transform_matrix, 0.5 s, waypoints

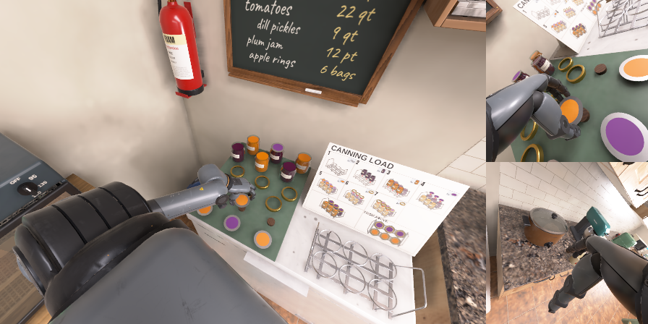R 429 -500 443, 2 -1 -100, 82 -57 2, 96, tips 17 -13 122, 29 106 123, 6 107 125, -18 107 121. L 406 307 61, 1 0 -100, -91 42 0, 64, tips 16 -6 123, 27 -86 124, 6 -87 125, -13 -40 64. Base. Camera 109 50 740, 51 43 -75, 65 -76 0
right matrix: 0.574 0.818 0.019 0.429 0.819 -0.574 -0.013 -0.500 0.000 0.023 -1.000 0.443; gripper: 0.096; thumb: 0.017 -0.013 0.122; index: 0.029 0.106 0.123; middle: 0.006 0.107 0.125; ring: -0.018 0.107 0.121
left matrix: -0.421 -0.907 0.005 0.406 -0.907 0.421 0.003 0.307 -0.005 -0.003 -1.000 0.061; gripper: 0.064; thumb: 0.016 -0.006 0.123; index: 0.027 -0.086 0.124; middle: 0.006 -0.087 0.125; ring: -0.013 -0.040 0.064
base: 0.000 0.000 0.000

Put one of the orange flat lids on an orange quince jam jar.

right matrix: 0.574 0.818 0.018 0.429 0.819 -0.574 -0.014 -0.499 -0.001 0.023 -1.000 0.443
left matrix: -0.142 -0.990 0.007 0.557 -0.990 0.142 0.005 0.419 -0.006 -0.006 -1.000 0.137; gripper: 0.049; thumb: 0.017 -0.009 0.123; index: 0.027 -0.084 0.124; ring: -0.013 -0.041 0.064
